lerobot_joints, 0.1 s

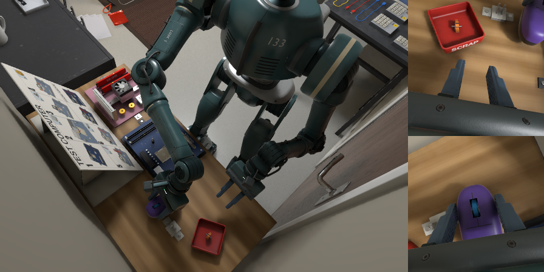R joints 72 -3 -88 62 -137 84 90, 578 34 52, 46 -18 -87, -36 -93 0, 55. L joints -3 15 -10 132 12 -83 7, 434 186 69, 67 -16 -73, -22 -97 0, 33. Torso joints 387. Base. Camera 698 205 891, -43 -22 -88, -61 79 10
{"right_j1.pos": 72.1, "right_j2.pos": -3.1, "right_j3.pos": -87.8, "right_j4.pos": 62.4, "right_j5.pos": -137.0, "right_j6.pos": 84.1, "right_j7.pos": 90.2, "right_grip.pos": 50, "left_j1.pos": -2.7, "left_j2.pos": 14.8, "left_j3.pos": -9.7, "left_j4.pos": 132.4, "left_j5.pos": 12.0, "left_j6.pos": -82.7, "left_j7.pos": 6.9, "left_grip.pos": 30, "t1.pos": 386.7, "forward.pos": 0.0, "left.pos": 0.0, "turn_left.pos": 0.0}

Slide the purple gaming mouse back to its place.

{"right_j1.pos": 73.0, "right_j2.pos": 0.0, "right_j3.pos": -87.4, "right_j4.pos": 59.0, "right_j5.pos": -135.6, "right_j6.pos": 76.7, "right_j7.pos": 80.1, "right_grip.pos": 41, "left_j1.pos": -2.8, "left_j2.pos": 14.9, "left_j3.pos": -9.7, "left_j4.pos": 132.4, "left_j5.pos": 12.0, "left_j6.pos": -82.7, "left_j7.pos": 6.8, "left_grip.pos": 30, "t1.pos": 386.7, "forward.pos": -0.1, "left.pos": 0.0, "turn_left.pos": 0.0}
